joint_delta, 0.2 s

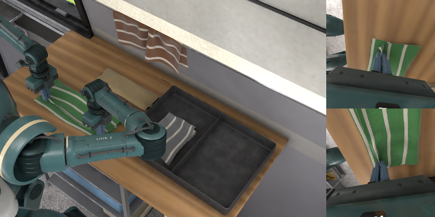R joints 83 44 -100 120 81 -80 -12, 353 -147 24, -6 0 -100, 100 -1 -6, 3. L joints 102 34 -123 119 89 -63 -8, 352 126 23, -5 0 -100, 100 0 -5, 3. Torso joints 379. Base. Camera -254 -878 1290, 50 38 -78, 60 -80 0

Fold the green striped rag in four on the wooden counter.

R500500500500500500500518 L500501500499501500498517 B500500500
